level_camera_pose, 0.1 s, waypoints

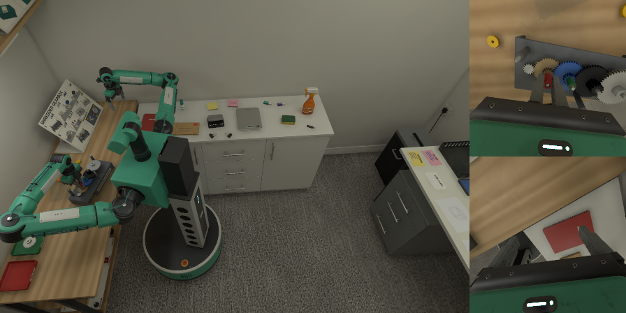R -751 1192 1362, -1 100 0, 28 0 96, 110. L -853 1289 813, -1 100 0, 19 0 98, 14. Base. Camera 1406, 0 79 61, 100 0 0
R312798590499600500528500596110 L287822453499600500519500598014 B500500500

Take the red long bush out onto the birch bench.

L287819453499600500519500598000 B500501500
